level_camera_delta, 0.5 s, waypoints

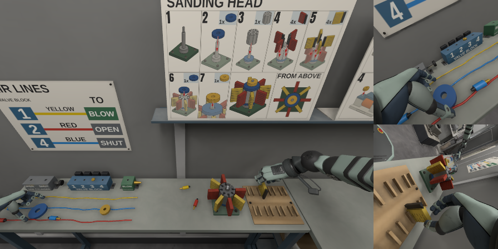R 321 579 414, 0 95 31, -100 -1 1, 22, tips 13 22 105, 20 57 105, 6 57 105, -8 33 55. L -587 621 329, 41 91 1, 0 1 -100, 50, tips 12 3 105, 13 -82 106, 5 -36 62, -8 -33 55. Base. Head 0 35. Camera 653, 0 57 82, 100 0 0

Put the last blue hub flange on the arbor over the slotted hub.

R500515500500500500502t500499500i500501500m500501500r500500500 L500500500t500500500i500500500m500500499r500500500 B500500500
